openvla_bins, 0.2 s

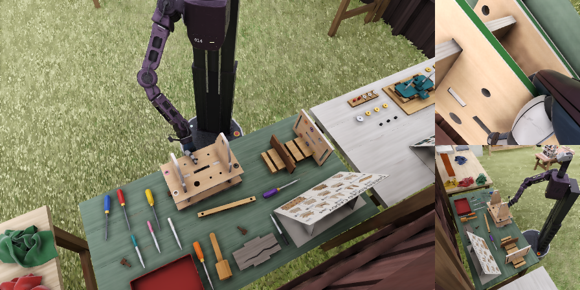R -106 98 1301, 50 72 -47, -10 59 80, 36, tips 13 14 104, 18 63 105, 4 62 106, -10 63 102, -23 64 91. Base. Camera 1300, 1 -50 -87

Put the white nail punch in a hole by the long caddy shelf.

121 116 134 128 128 128 108 128 128 128 128 128 128 128 128 128 128 128 128 128 128 128 128 128 128
